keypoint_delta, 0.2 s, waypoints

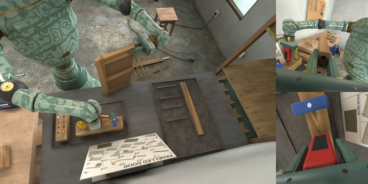R -134 798 185, 0 100 0, 20 0 -98, 66. L 22 581 510, -87 -1 -49, -49 0 87, 19. Base. Camera 961, 10 90 43, 99 -11 0

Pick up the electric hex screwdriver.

R500500500501500500501500500 L499501500509496483491497516 B500500500
